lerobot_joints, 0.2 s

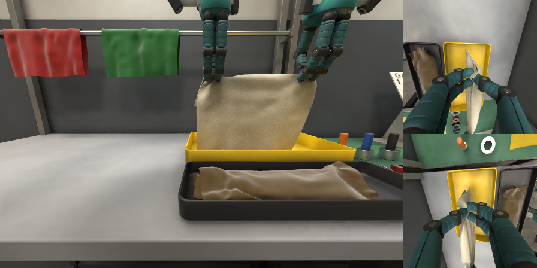R joints 110 74 -57 105 -83 100 57, 517 -225 195, 21 1 -98, -98 0 -21, 0, tips 0 -12 145, 12 2 145, -12 1 147. L joints 128 38 -72 86 -84 96 76, 518 -24 195, 21 0 -98, 98 -1 21, 0, tips 0 12 145, 12 -1 145, -12 -1 147. Torso joints 413. Base. Head 0 13. Camera 193 0 135, 98 0 -22, 0 -100 0
{"right_j1.pos": 109.8, "right_j2.pos": 74.4, "right_j3.pos": -57.5, "right_j4.pos": 104.8, "right_j5.pos": -83.5, "right_j6.pos": 99.8, "right_j7.pos": 57.2, "right_grip.pos": 0, "right_thumb_x.pos": 0.0, "right_thumb_y.pos": -12.3, "right_thumb_z.pos": 145.2, "right_index_x.pos": 11.5, "right_index_y.pos": 2.0, "right_index_z.pos": 145.2, "right_middle_x.pos": -11.5, "right_middle_y.pos": 1.0, "right_middle_z.pos": 146.5, "left_j1.pos": 127.9, "left_j2.pos": 37.7, "left_j3.pos": -71.9, "left_j4.pos": 85.5, "left_j5.pos": -83.9, "left_j6.pos": 96.0, "left_j7.pos": 76.0, "left_grip.pos": 0, "left_thumb_x.pos": 0.0, "left_thumb_y.pos": 12.3, "left_thumb_z.pos": 145.2, "left_index_x.pos": 11.5, "left_index_y.pos": -1.0, "left_index_z.pos": 145.5, "left_middle_x.pos": -11.5, "left_middle_y.pos": -1.1, "left_middle_z.pos": 146.6, "t1.pos": 412.8, "forward.pos": 0.0, "left.pos": 0.0, "turn_left.pos": 0.0, "pan.pos": 0.1, "tilt.pos": 12.5}

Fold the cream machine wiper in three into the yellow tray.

{"right_j1.pos": 110.3, "right_j2.pos": 75.9, "right_j3.pos": -56.5, "right_j4.pos": 107.8, "right_j5.pos": -82.8, "right_j6.pos": 100.0, "right_j7.pos": 59.0, "right_grip.pos": 0, "right_thumb_x.pos": 0.0, "right_thumb_y.pos": 5.8, "right_thumb_z.pos": 135.5, "right_index_x.pos": 11.5, "right_index_y.pos": -9.5, "right_index_z.pos": 138.9, "right_middle_x.pos": -11.5, "right_middle_y.pos": -13.7, "right_middle_z.pos": 138.6, "left_j1.pos": 128.9, "left_j2.pos": 38.7, "left_j3.pos": -71.4, "left_j4.pos": 88.7, "left_j5.pos": -83.7, "left_j6.pos": 96.4, "left_j7.pos": 78.5, "left_grip.pos": 0, "left_thumb_x.pos": 0.0, "left_thumb_y.pos": -6.4, "left_thumb_z.pos": 135.8, "left_index_x.pos": 11.5, "left_index_y.pos": 10.8, "left_index_z.pos": 139.3, "left_middle_x.pos": -11.5, "left_middle_y.pos": 13.4, "left_middle_z.pos": 138.8, "t1.pos": 412.8, "forward.pos": 0.1, "left.pos": 0.0, "turn_left.pos": 0.0, "pan.pos": 0.1, "tilt.pos": 12.7}
